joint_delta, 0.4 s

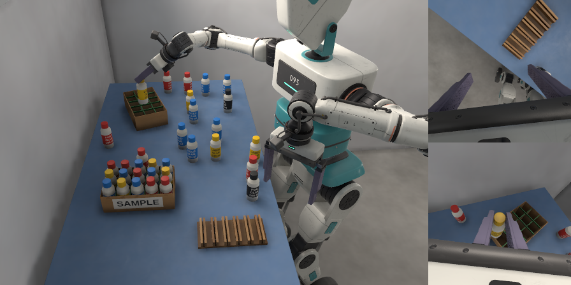R joints 84 64 -68 111 -136 104 81, 545 -454 244, 51 -55 -67, -74 -68 -1, 26. L joints 143 64 -125 119 115 -92 74, 361 300 214, 0 0 -100, 42 -91 0, 128. Torso joints 364. Base. Camera 872 880 919, -35 -72 -60, -90 44 0

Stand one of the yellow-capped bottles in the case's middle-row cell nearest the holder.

R495528507529505534531474 L500500500500499500500500 B500500500
